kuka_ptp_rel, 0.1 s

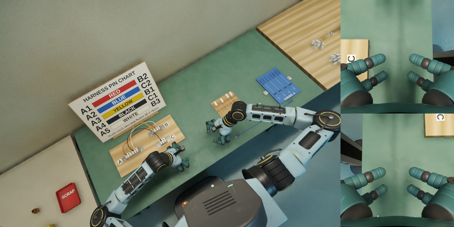R joints 5 86 -23 132 101 -58 35, 334 -203 65, 1 53 -85, 100 0 0, 36, tips 19 -26 111, 19 26 111, -19 26 111, -19 -26 111. L joints 50 38 -70 126 66 -71 79, 335 -25 65, 0 -53 -85, -100 1 0, 37, tips 19 27 111, 19 -26 111, -19 -26 111, -19 26 111. Torso joints 636. Base. Camera 145 27 1056, 39 -11 -92, -51 -85 -12

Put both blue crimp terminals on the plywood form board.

R: PTP_REL {A1 0.03, A2 -0.13, A3 -0.01, A4 -0.11, A5 -0.02, A6 -0.12, A7 -0.05}
L: PTP_REL {A1 0.02, A2 -0.06, A3 0.00, A4 -0.11, A5 0.04, A6 0.00, A7 -0.05}
L: GRIP(37.3)
SET_base({forward -4.1, left -27.7, turn_left 0.00})
